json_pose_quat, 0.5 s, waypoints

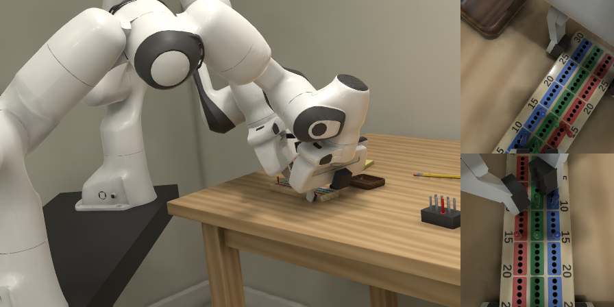R 600 57 15, -30 31 -90, 71 70 1, 55. L 530 121 38, 34 -6 -94, -18 -98 0, 12. Camera 678 -1610 501, -16 96 -22, 98 14 -11
{"right": {"position": [0.600, 0.057, 0.015], "rotation": [0.204, -0.376, -0.900, -0.088], "gripper": 0.055}, "left": {"position": [0.530, 0.121, 0.038], "rotation": [0.016, 0.980, -0.089, 0.175], "gripper": 0.012}}

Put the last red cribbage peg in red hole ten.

{"right": {"position": [0.597, 0.056, 0.005], "rotation": [0.206, -0.376, -0.899, -0.087], "gripper": 0.045}, "left": {"position": [0.501, 0.139, 0.065], "rotation": [0.016, 0.980, -0.088, 0.176]}}
